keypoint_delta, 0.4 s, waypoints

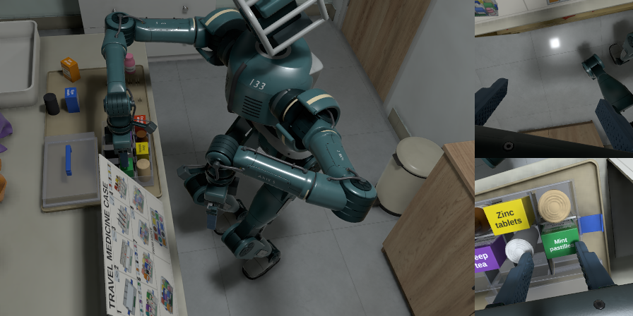R -235 1094 879, -1 100 0, 19 0 -98, 53. L 39 986 649, 0 100 0, 20 0 98, 110. Base. Camera 2008, 7 77 63, 100 -9 0

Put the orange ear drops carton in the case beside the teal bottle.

R419491631485501503522501496 L500500500
